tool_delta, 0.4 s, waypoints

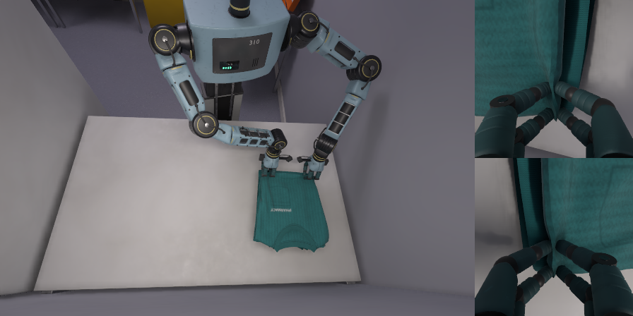R 229 996 405, -1 96 -27, -4 -27 -96, 1, tips 18 -8 131, 19 9 131, -19 9 131, -19 -7 131. L 433 996 398, -1 96 -27, 4 27 96, 1, tips 20 7 129, 19 -9 130, -19 -6 130, -19 11 130. Base. Camera 1056, 8 90 43, 100 -9 0

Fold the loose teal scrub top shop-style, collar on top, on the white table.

R499496504500500499499t501527482i500461469m500459468r500537470 L500504504500500499499t499476485i500537471m500537470r500463472 B500501501
